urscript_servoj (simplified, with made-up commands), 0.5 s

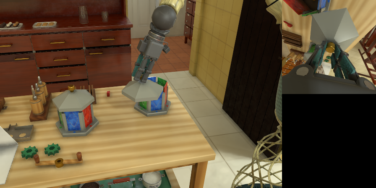R joints 142 23 32 119 -78 -33 59, 714 -91 240, 37 11 -92, -29 96 -1, 24. Torso joints 606. Camera 682 757 641, 3 -87 -50, -100 -3 0
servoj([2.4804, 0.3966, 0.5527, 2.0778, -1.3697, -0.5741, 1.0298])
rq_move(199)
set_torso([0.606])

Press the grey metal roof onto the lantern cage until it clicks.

servoj([2.6319, 0.6322, 0.4626, 2.1651, -1.3197, -0.6694, 0.7991])
rq_move(228)
